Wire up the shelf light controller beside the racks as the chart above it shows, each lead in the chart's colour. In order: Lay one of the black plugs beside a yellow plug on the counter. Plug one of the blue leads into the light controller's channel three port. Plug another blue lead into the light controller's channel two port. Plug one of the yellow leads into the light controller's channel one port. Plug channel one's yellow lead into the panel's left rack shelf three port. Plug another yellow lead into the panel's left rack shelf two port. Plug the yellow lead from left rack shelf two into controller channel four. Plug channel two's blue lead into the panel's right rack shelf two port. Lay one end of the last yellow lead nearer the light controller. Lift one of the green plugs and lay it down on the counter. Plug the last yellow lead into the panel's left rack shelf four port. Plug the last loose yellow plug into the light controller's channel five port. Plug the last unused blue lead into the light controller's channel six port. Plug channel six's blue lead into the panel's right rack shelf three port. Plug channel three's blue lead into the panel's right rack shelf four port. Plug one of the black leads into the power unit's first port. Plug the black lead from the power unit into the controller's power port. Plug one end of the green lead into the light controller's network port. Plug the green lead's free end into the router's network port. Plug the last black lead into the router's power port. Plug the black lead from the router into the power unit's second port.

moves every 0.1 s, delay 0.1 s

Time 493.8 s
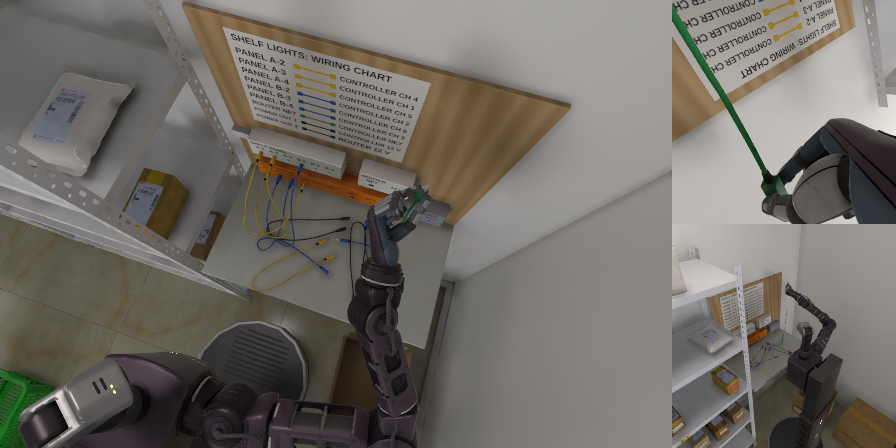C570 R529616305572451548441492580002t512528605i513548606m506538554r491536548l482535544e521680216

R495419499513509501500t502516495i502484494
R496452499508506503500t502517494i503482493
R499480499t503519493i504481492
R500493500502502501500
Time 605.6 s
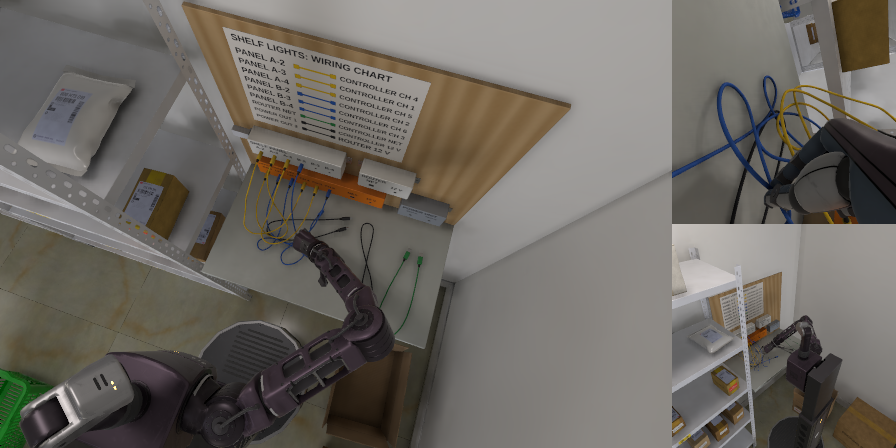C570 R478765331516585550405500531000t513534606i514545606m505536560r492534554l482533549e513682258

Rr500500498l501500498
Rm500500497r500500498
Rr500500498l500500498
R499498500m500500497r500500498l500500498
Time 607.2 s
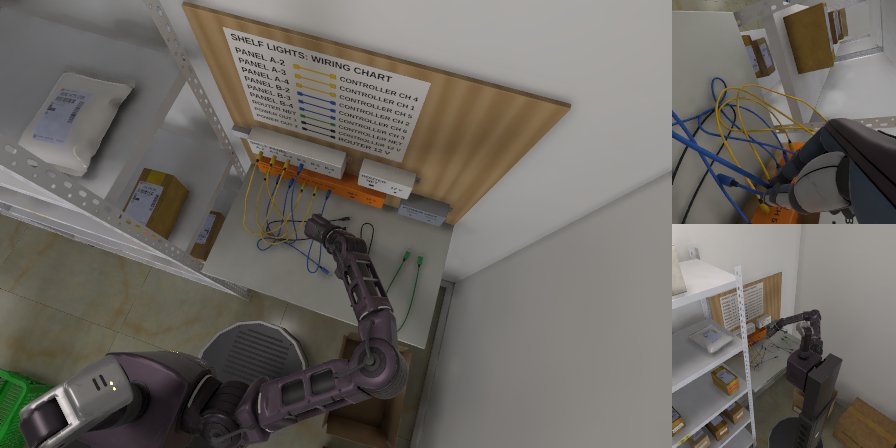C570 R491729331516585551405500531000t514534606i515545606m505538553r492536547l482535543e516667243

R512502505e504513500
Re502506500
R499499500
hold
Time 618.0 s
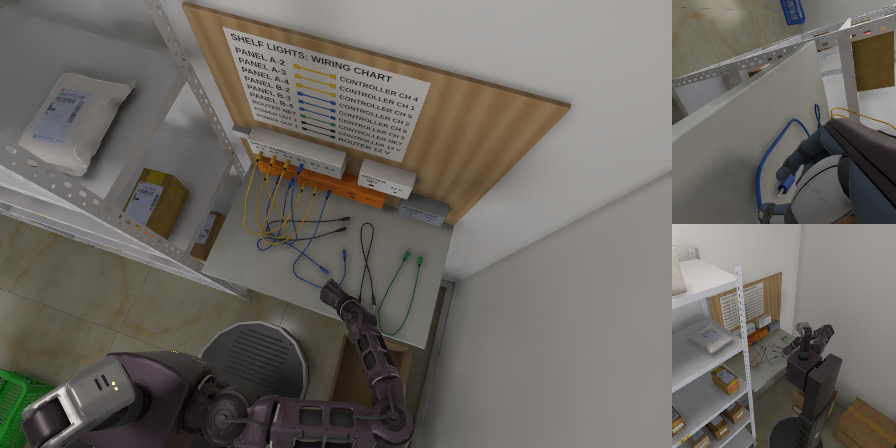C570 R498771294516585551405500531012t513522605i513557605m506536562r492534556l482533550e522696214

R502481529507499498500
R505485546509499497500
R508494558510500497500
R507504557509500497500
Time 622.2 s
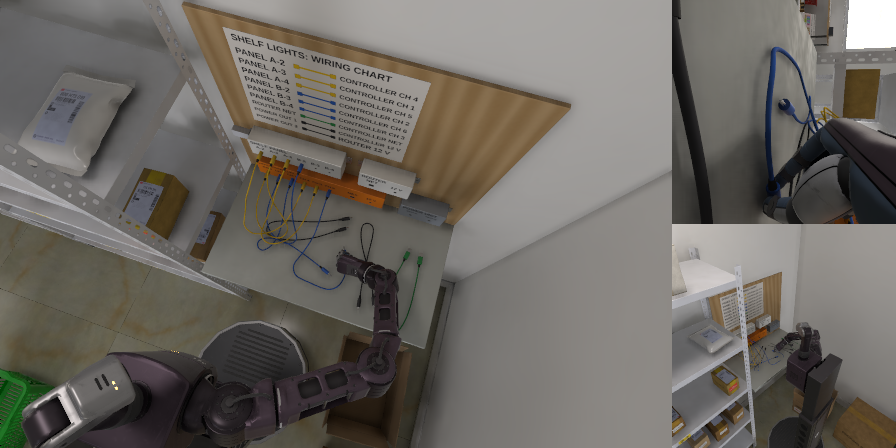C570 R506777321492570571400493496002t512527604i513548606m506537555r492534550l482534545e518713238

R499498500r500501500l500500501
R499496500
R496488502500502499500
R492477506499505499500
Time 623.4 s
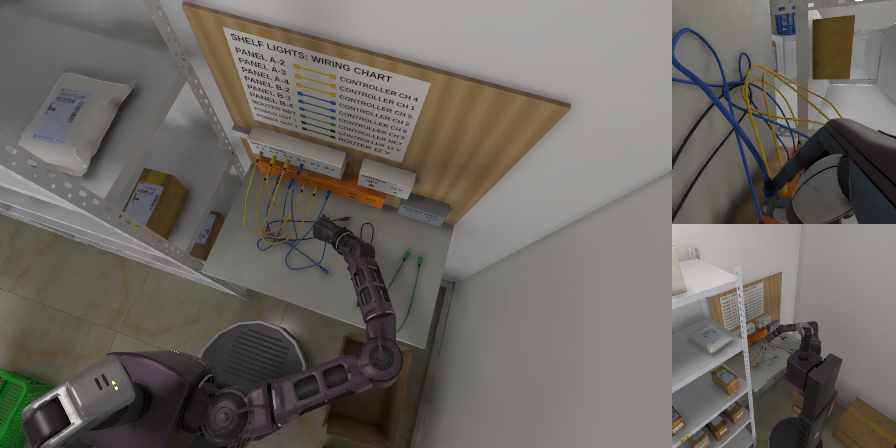C570 R492744340509572569401497516002t512527605i513547606m506537557r492535550l482534546e519696244

R475460539499508499500t501507498i501495499r500500501
R477462542499509499500
R483470540499509499500
R491479533500508499500t500507498i501493498
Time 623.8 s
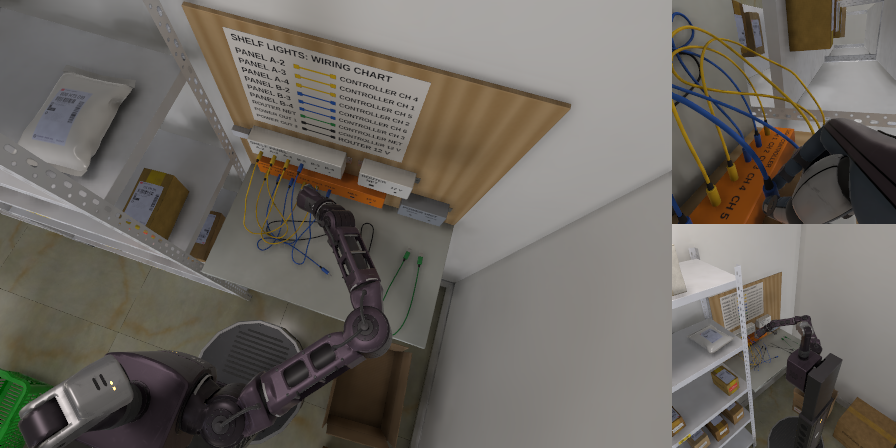C570 R483729357518573566404499527001t512528604i514548606m506537557r492535551l482534546e513682259

R497489521500506499500i501492497r499500499
R499495509i501493497l500500499
R499499502500501499500t501505499i500495498
hold
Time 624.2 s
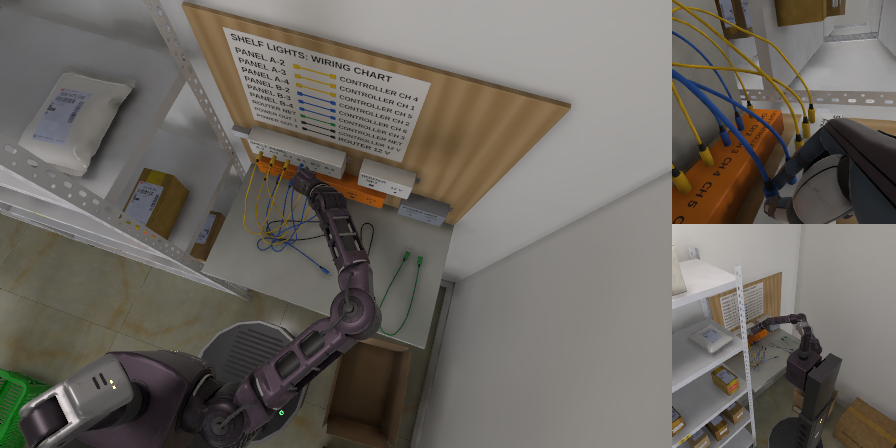C570 R482725364523573564406500534001t511528604i514547606m506537557r491535550l482534546e507677267

Rl501500501
Rr500500501
hold
hold
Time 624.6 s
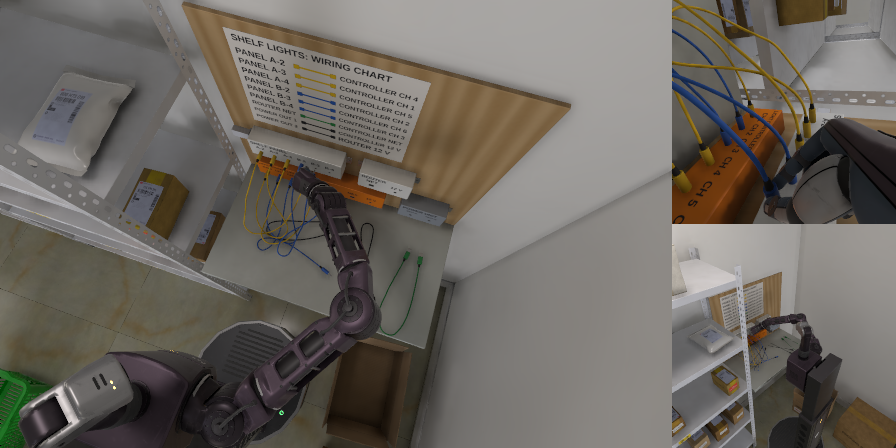C570 R482725364523573564406500534001t511528604i513548606m506537557r491535551l482534546e507677267

hold
R499498500498502501500
R499498501496504501500
R498497501495505502500
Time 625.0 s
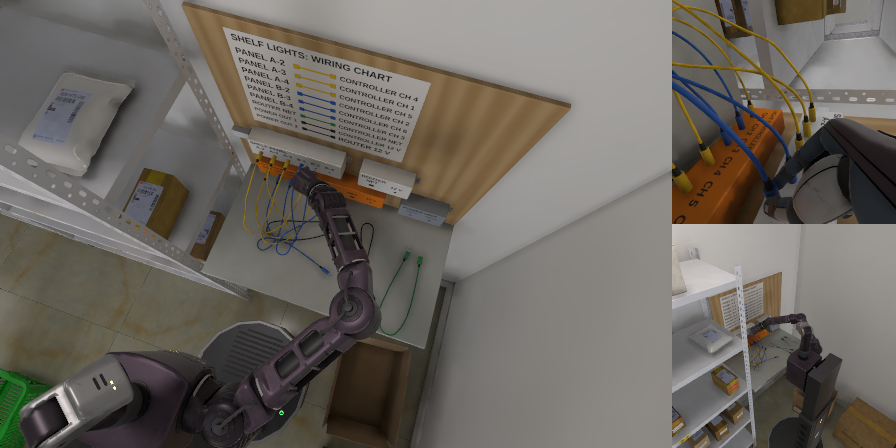C570 R483725365523574563406500535001t511528604i513548606m506537557r491535551l482534546e507676267

R498498501495504502500
R498498500497503501500
R499499500
hold
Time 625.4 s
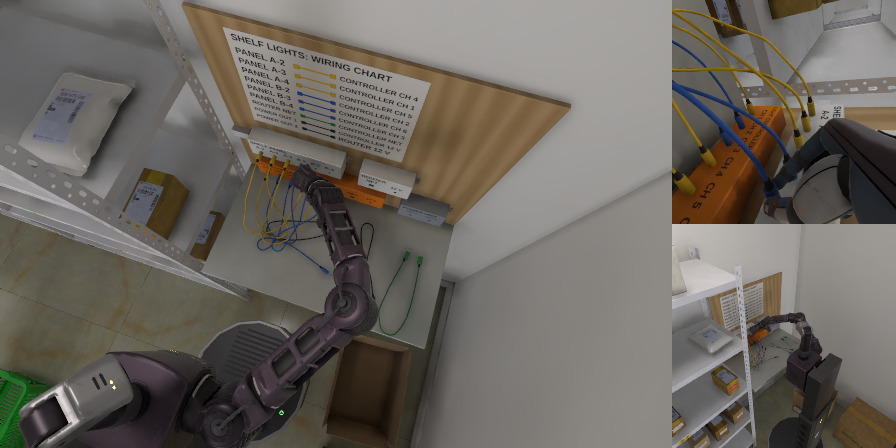C570 R482725365525578557408500540001t511528604i513548606m506537557r491535551l482534546e505674269

hold
hold
hold
hold
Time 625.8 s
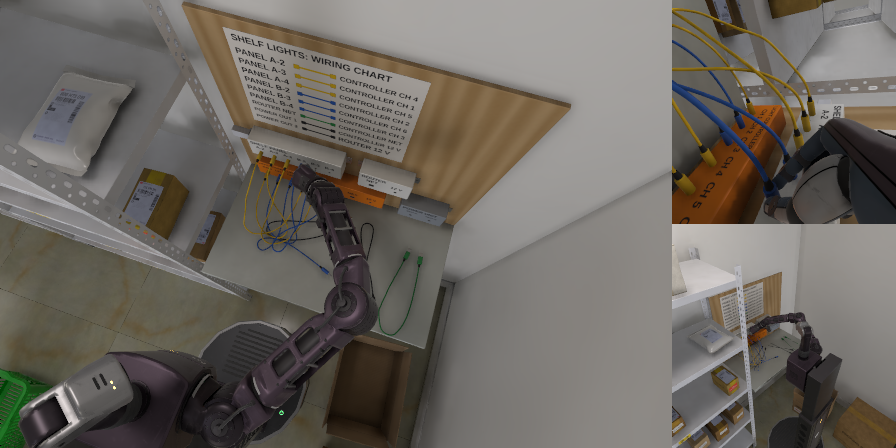C570 R482725365525578557408500540001t511528604i513548606m506537557r491535551l482534546e505674269

R498499499
hold
R498499499
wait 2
R499499500499499500500t502507498i501494498
R499499501498498501500i501493498r500500499l500500499
R499500501t502508498
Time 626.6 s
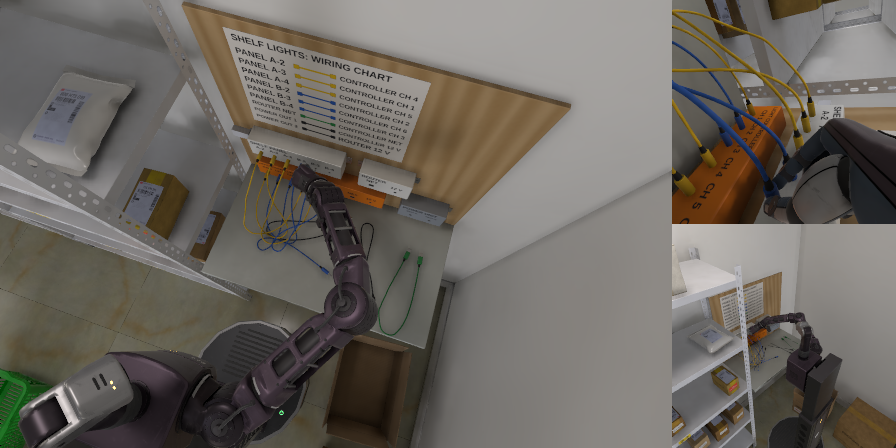C570 R482724365525578557408500539001t511528604i513548606m506537557r491535551l482534546e505674269

Rm500500499
R499499500
R499499501r500501499
R500499502500499500500
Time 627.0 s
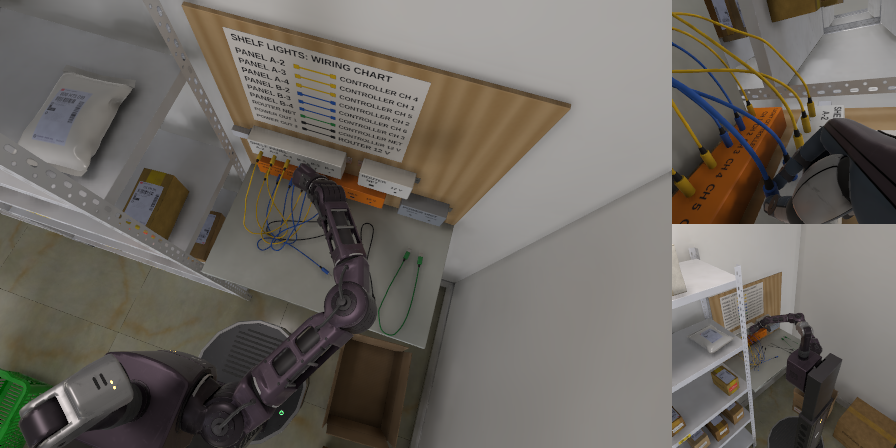C570 R482725366523579556408500538001t511529604i513548606m506537556r491535550l482534545e504675270

R500500502500498500500
R500500502500498500500
R500499502500497500500
R501499503500497500500
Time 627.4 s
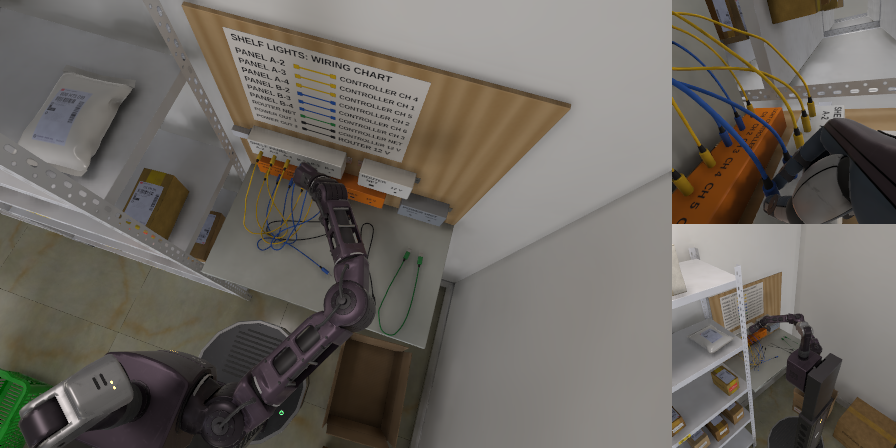C570 R483725367522579557407500536001t512529604i513548606m506537556r491535549l482534545e504677271

R501500504500497500500
R501500505500498500500t500509497i501491497m500501499r500500499l500501499
R501500505t500510496i502489496m500501498
R501500504500499499500t499511496i502488496r500501498l500501498
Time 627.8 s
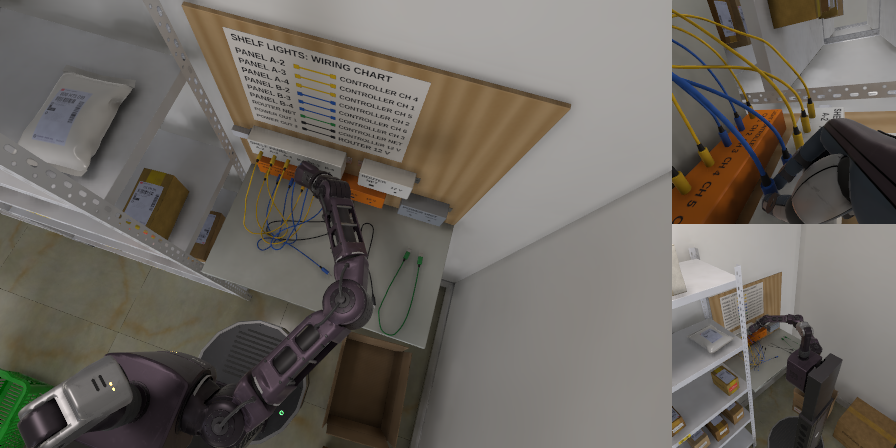C570 R483725368519580557405500532000t513529604i513548606m506537555r492535549l482534545e503679272

Rt499512496i503487495m500500498
Rt499513495i503486494
Ri502485494r500500499
R499499501501500500500i500486495
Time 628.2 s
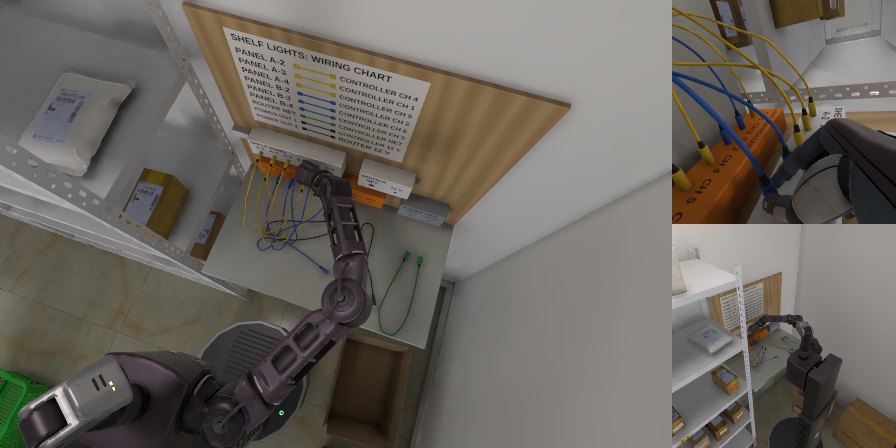C570 R484725368519580557405500532000t513530604i516547606m506538553r492536547l482535543e503679273

Rt499513496
hold
hold
hold
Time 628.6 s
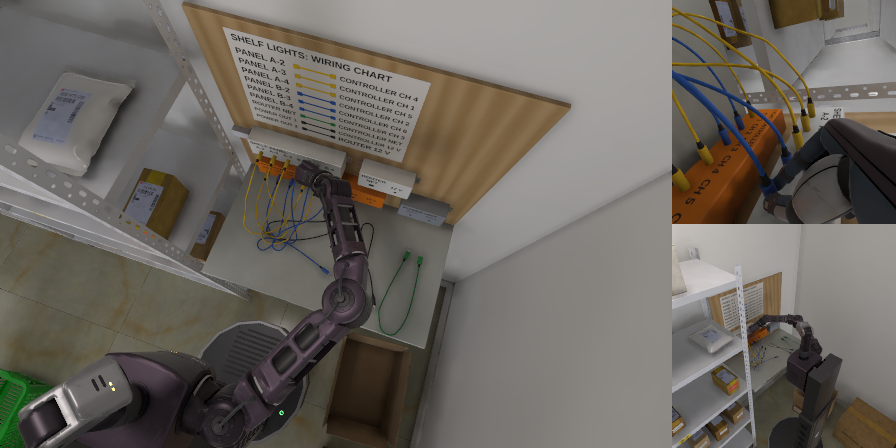C570 R484725368519579558405500532000t512530604i513547606m506537553r492536547l482535543e503679273

hold
R498500500500504500500
R497500499500507500500t499510497i502489496
R497500499500506500500t500503499i501496499
Rt501499500i500501500
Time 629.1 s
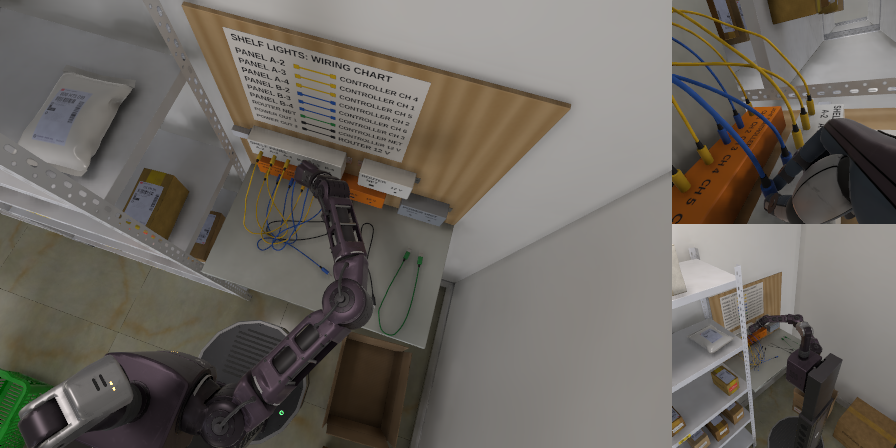C570 R483725368522579557407500536000t512530604i513547606m506537553r492536547l482535543e503678272

Rt501497500i499503500
Rt501496500i499505500
Rt501493500i499509499m500500502r500499504l501498502
Ri500506499m500499506r500499503l501498503
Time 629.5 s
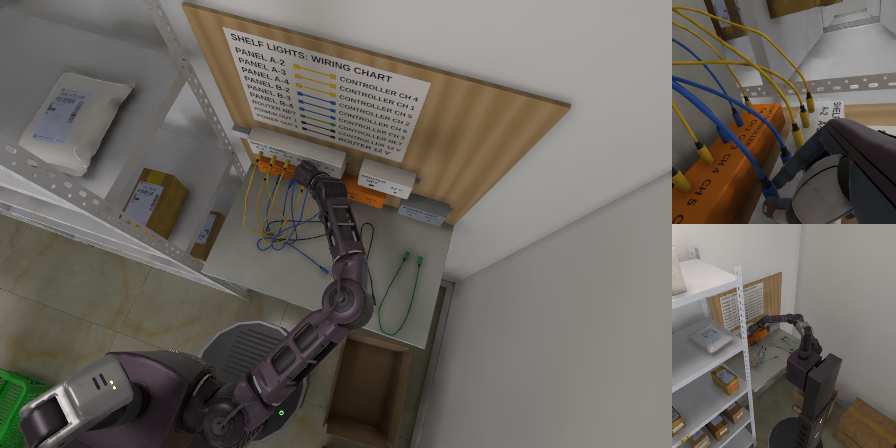C570 R483725368523579556408500538004t512527604i513550606m506537553r492536547l482535543e503677272

Rt501499500i500503499m500499504r500498506l500499505
R499499498501500499500t500502500r500500503l500500503
R498500496507500497500i500499500m500499503r500500503l500500502
R498501495514500494500r500500502l500500501
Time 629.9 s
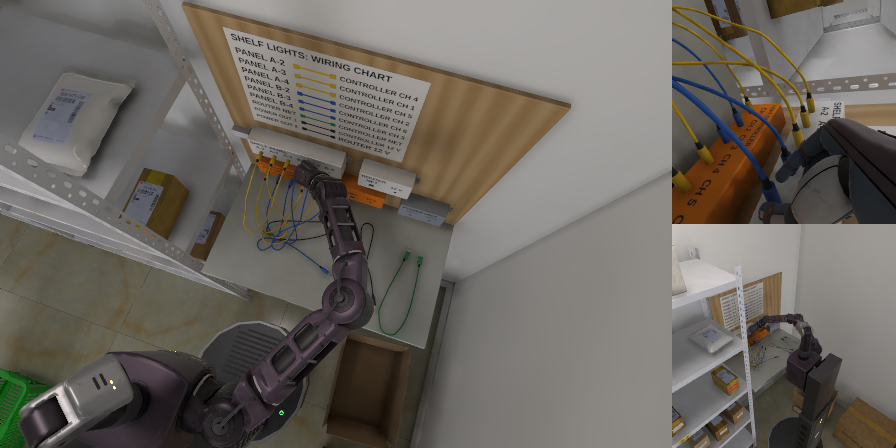C570 R483725368523579557407500538010t513523604i513555605m506536557r492534552l482533547e503677272

R498502493519499493500r500499503l500500501
R497502493519498493500m500500502r500500501l500500501
R496503493519498493500r500500501l500500501
R496502494519498493500
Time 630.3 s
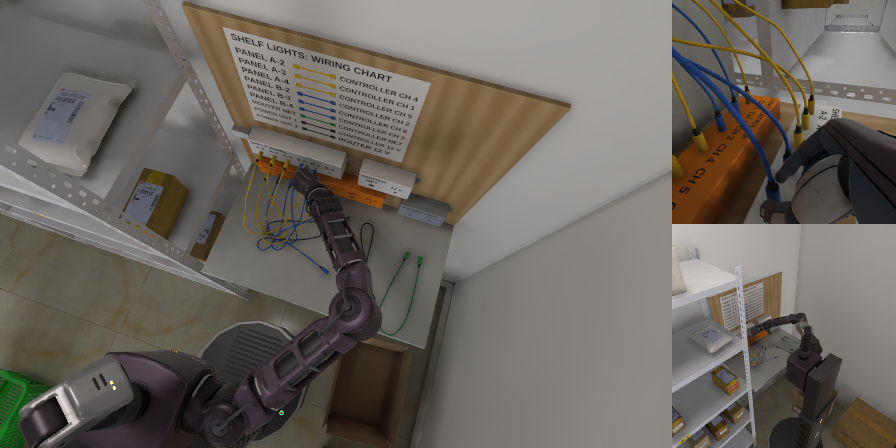C570 R483725366529562573407500537008t513524604i513555605m506535560r492534555l482533549e507675266

R496502493519498493500m499501501l501500501e499493498
R497502493519499493500e504506496
R498503494519499493500e509518494
R499503495518499494500e511524493
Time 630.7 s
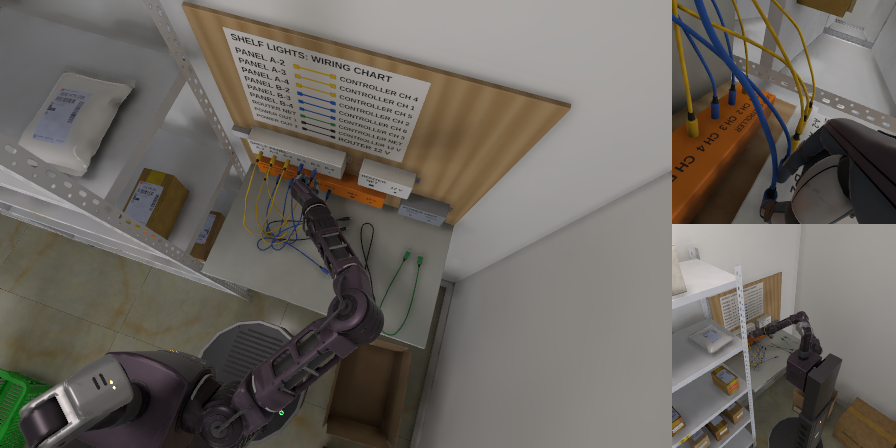C570 R482726364532538587406500535009t513524604i513555605m505536562r492534555l482533550e507672265

R498502496512499496500e509520494
Re504509497
hold
hold
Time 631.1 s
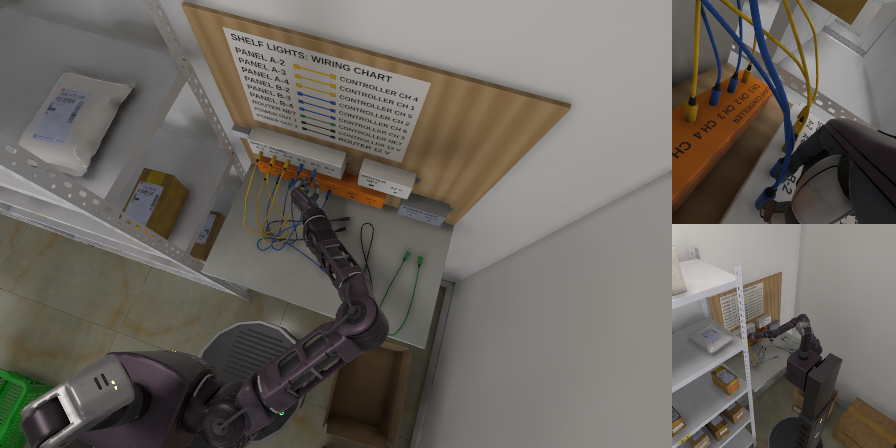C570 R482726363533521592406500534009t513524604i513555605m505536562r492534555l482533550e510678263

hold
R499501500t500503499i500497499
R499502500t500504499i500496499m500500498r500500498l500500499e503506497
Rt500504500i500496500m500500501r500499500l500499500
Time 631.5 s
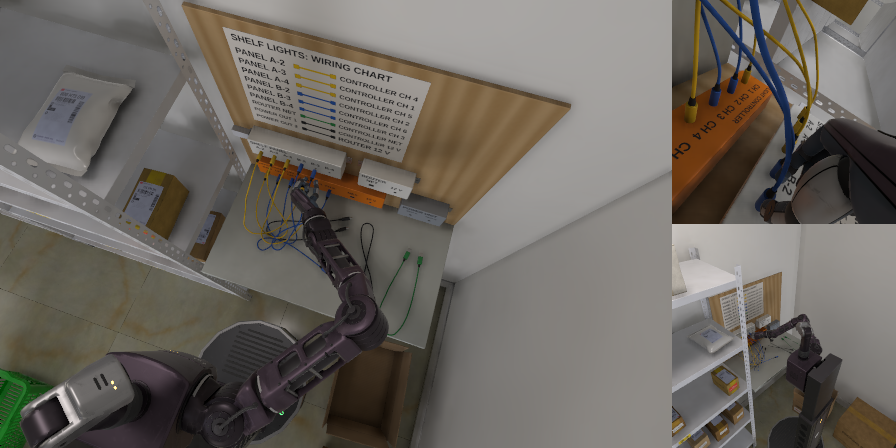C570 R482726363533521592406500534007t513525604i513554605m505536562r492534555l482533550e510679263

Ri500498501
R499499499t500502501i500498501r500500501l500500501
Rt500503500i500496500
Rt500504500i501495500
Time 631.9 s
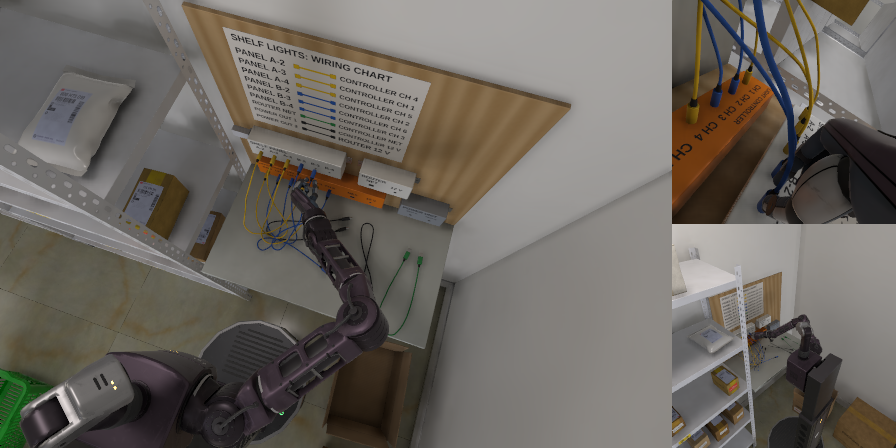C570 R482727363533521592406500534002t513529604i513551606m505536563r492533555l482533550e510680263

Rt500504500i501494500
Rt500504500i501495500
Rt500502499i500497498m500500499
Rt500506498i501493497m500500498r500500498l500500498
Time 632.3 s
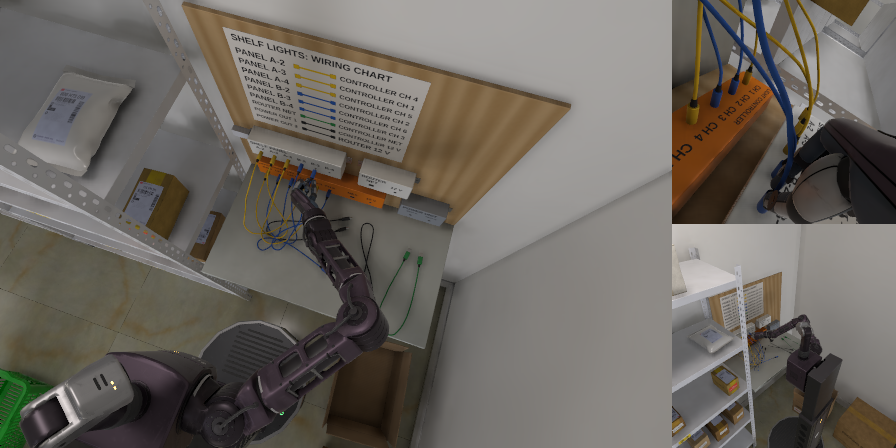C570 R482727363533521592406500534000t513531605i514547606m505536563r492534556l482533550e510680263

Ri501493498m500500497
R499499501r500500497
R500498502m500500497l500500498e502505498
R500498503501499500500e503511498
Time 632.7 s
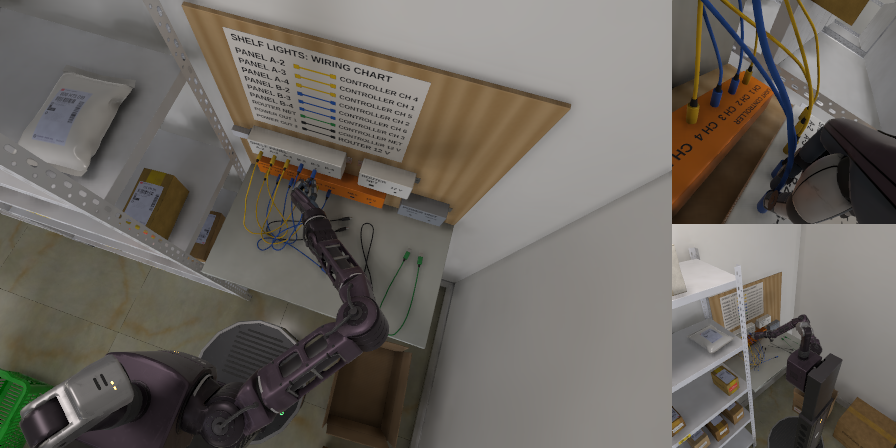C570 R482727363533521592406500534000t513531604i514546606m505536560r492534553l482533548e510680263

R501498505501497500500r500501498l500501498e505515495
R501498507501494500500
R504499507500494500500
R507500508500494500500
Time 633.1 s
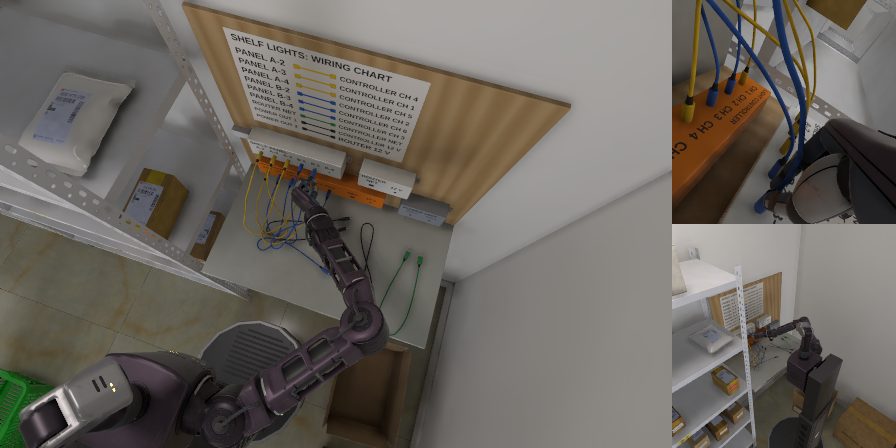C570 R482726364528521594404500528000t513531604i514546606m505536558r492535551l482534546e512685261

R507500508500493500500e500509501
R506501510500493500500e496497506
R506501511500493499500e492485512
hold
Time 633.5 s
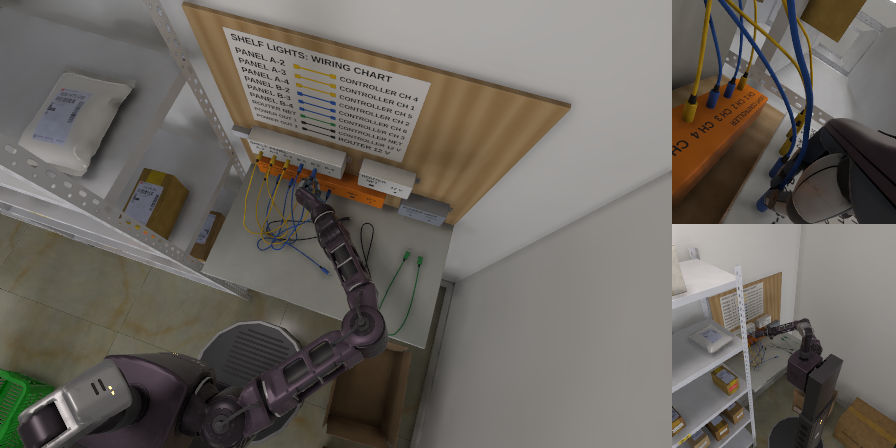C570 R483726365518521596402499519000t513533604i514547606m505536558r492535551l482534546e513689260

hold
R502501510500504500500
R500501507500506500500
R491502505499506501500
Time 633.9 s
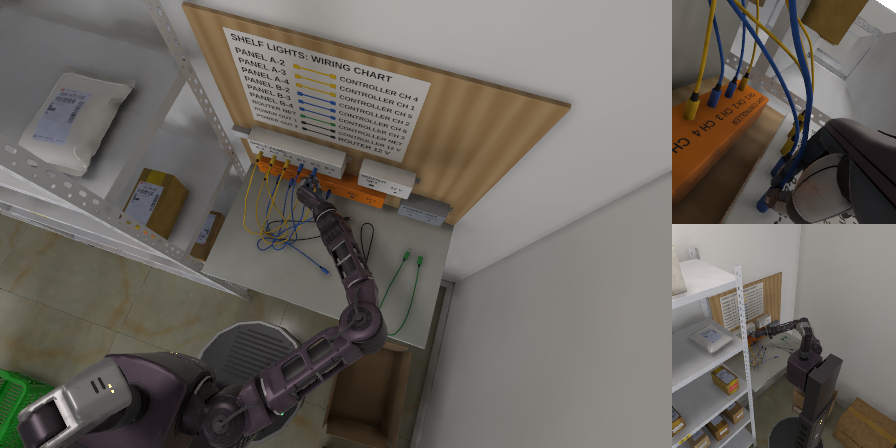C570 R484726366518521596402500519000t513533604i514548607m505536558r492535551l482534546e512687262

R489502504499505501500
R495500502500507500500e500562487
R497499500501508499500e495568485
R502499498501511499500t501509498m500501499
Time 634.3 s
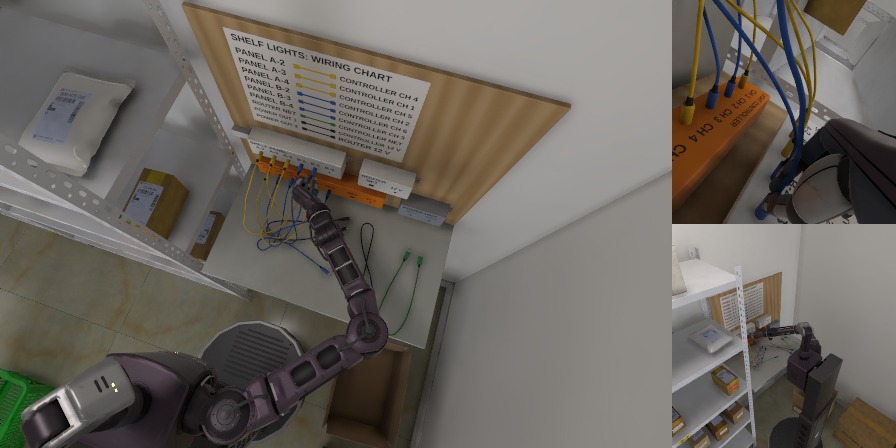C570 R482727366525522594403500526000t512529605i514544606m505536558r492535551l482534546e513702258

R502498498
hold
hold
hold
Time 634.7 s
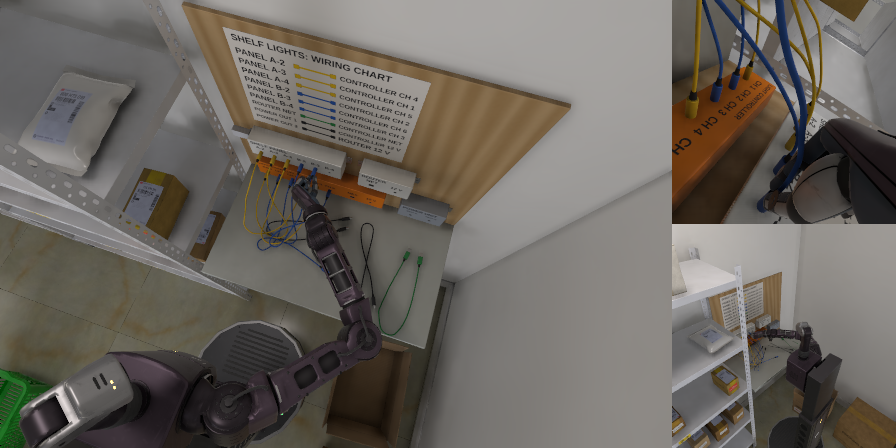C570 R483726365533521592406500534000t512531605i514545606m505537557r492535551l482534546e511716255

hold
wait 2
R500499499
hold
hold
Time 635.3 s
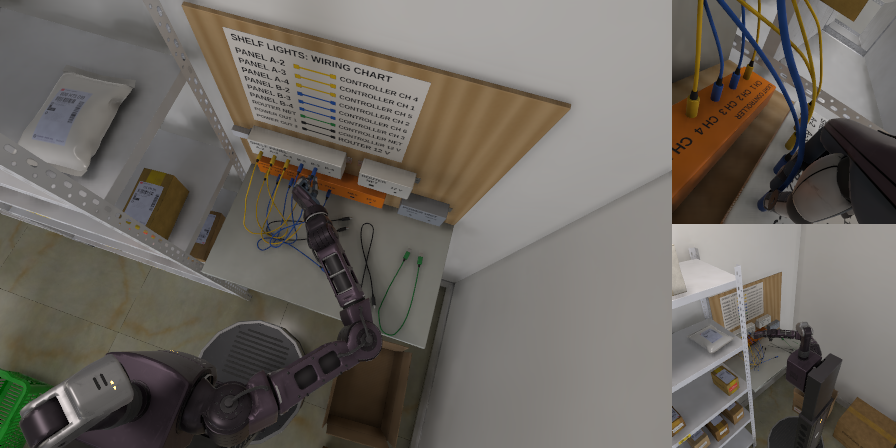C570 R483726365533521592406500534000t512531605i514546606m505537557r492535551l482534546e511716255

hold
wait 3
Rt501506498
Rt501501499i500499499m500499502r500500501l500500501
Rt500494500i499506500m500499504r500500502l501499502
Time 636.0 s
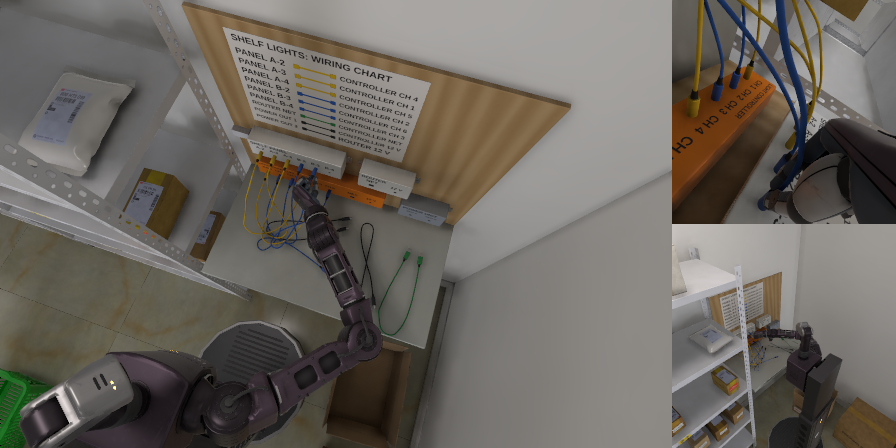C570 R483726365533521592406500534000t512531605i514546606m505537557r492535551l482534546e511716255

Rt501491500i499510499m500500505r500501503l500499503
Rt500491500i499510499m500500503r500500502
Rt500495500r500500502
Ri500503500l500500501
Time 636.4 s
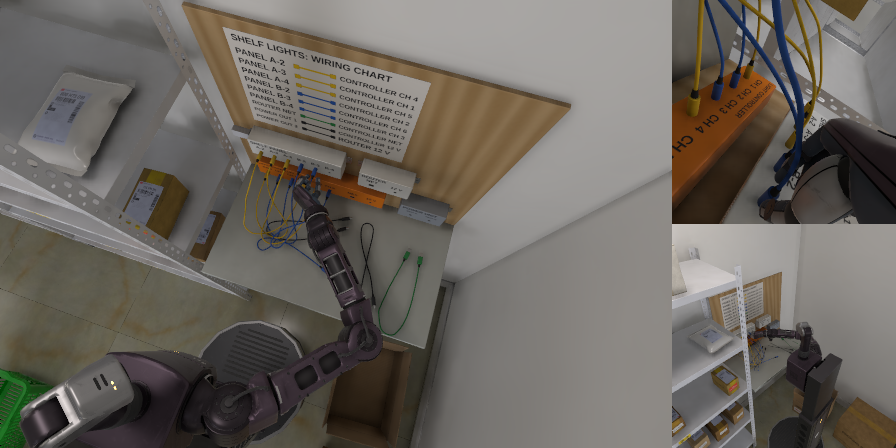C570 R483726365533521592406500534010t513523605i513555605m505537562r492535554l482533549e511716255

hold
R498498499r500499501
R497493496
R496488491
R496484485
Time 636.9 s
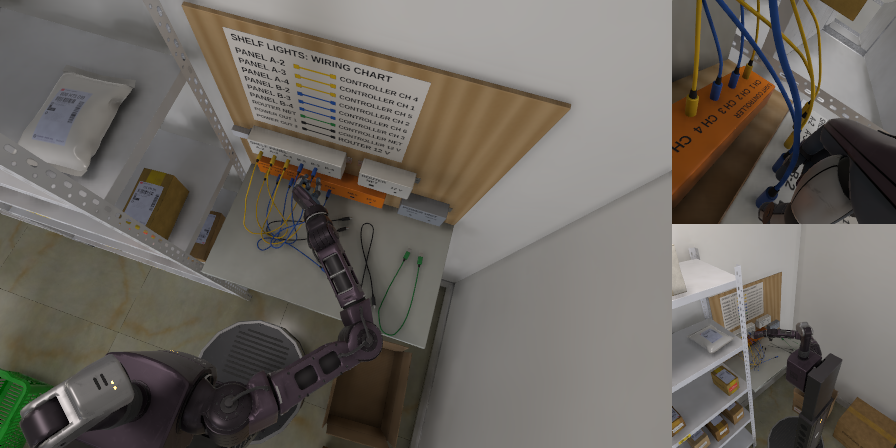C570 R483725365533521592406500534012t513522605i513557605m505536562r492534555l482533550e511716254

R497482476
R503481462
R510483451
R519489445
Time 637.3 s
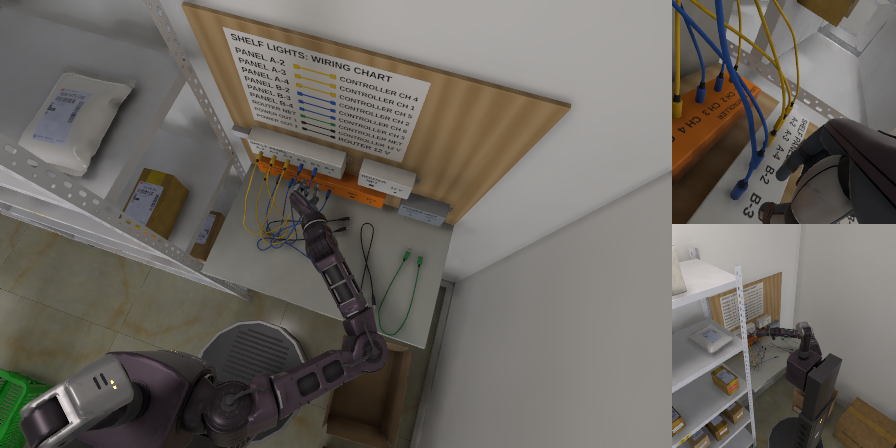C570 R483719356533521592406500534012t513522605i513557605m505536562r492534555l482533550e514716247

R526497446e518474440
R530504449e514468439
R531508453e508466444
R526509462e504467455
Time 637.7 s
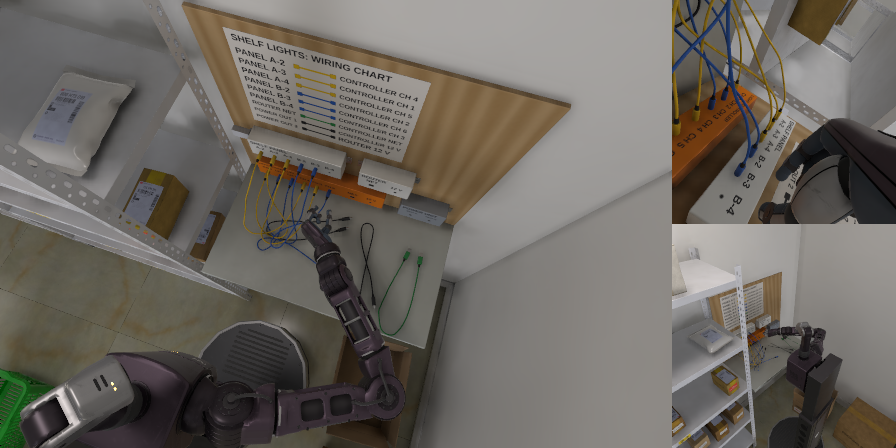C570 R492717334533521592406500534012t513522605i513557605m505536562r492534555l482533550e521707224

R520507474e501471470
R510504488500501500500
R504502496
hold
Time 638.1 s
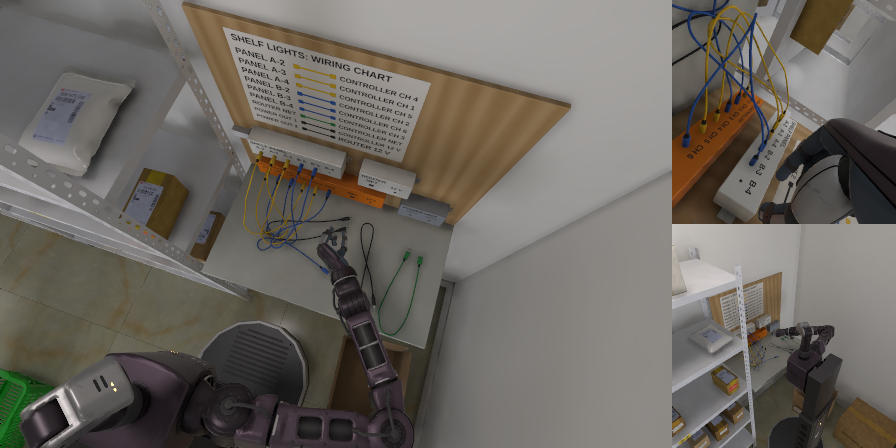C570 R500719323533521592406500534012t513522605i513557605m505536562r492534555l482533550e521697211

hold
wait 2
R497500501
R496500502
hold
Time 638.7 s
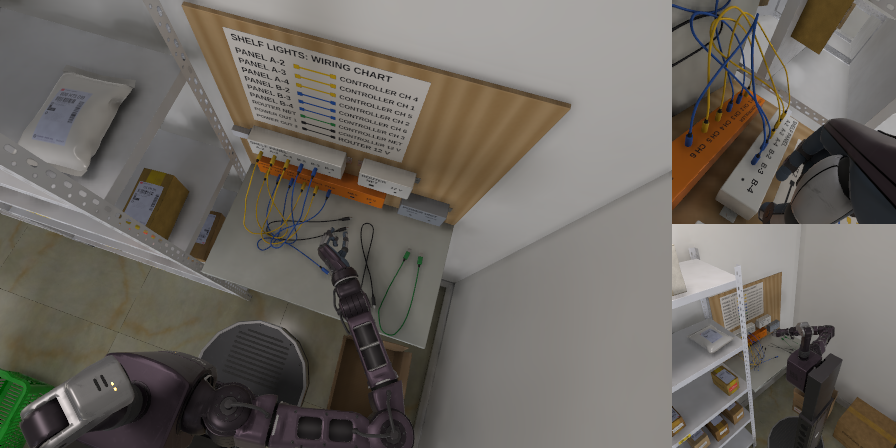C570 R501720322533521592406500534012t513522605i513557605m505536562r492534555l482533550e521697211

hold
hold
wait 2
R497501500
Re500499501
